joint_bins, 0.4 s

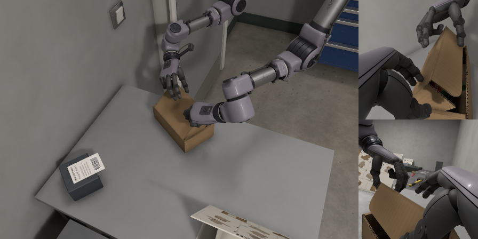R joints 9 -4 85 65 -59 -45, 526 -30 152, 9 69 -72, 76 42 50, 80, tips 16 -1 124, 25 94 126, 5 94 125, -11 40 66, -27 37 59. L joints 22 -1 79 44 -80 -53, 551 111 145, -3 -27 -96, -54 81 -21, 42, tips 15 -18 124, 23 -74 125, 5 -76 125, -11 -40 66, -27 -38 59. Torso joints 690. Base. Camera 977 649 1012, -33 -53 -78, -81 59 -5

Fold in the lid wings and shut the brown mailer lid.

130 130 111 139 134 112 213 128 128 128 128 128 128 128 128 128 128 128 128 128 128 128 118 128 132 129 132 124 109 128 128 128 128 127 129 128 128 128 128 128 128 128 128 128 128 128 128 128
